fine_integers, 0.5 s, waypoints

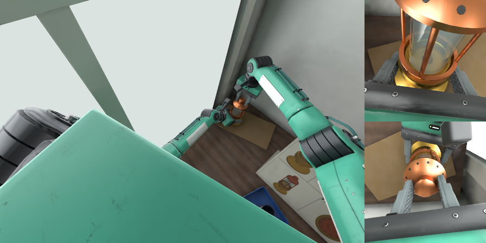R 713 56 175, 0 1 -100, 21 98 1, 40. L 713 55 46, 73 -48 -49, -55 -83 0, 76. Base. Camera 116 38 792, 45 28 -84, 53 -85 0
71274,5555,17535,3242,31232,100,3991,71280,5504,4558,23802,-7164,13916,7640,0,0,0

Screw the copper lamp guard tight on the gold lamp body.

71269,5526,17595,-9399,29947,-8,3992,71260,5495,4635,23786,-7149,13918,6681,-3,0,-1
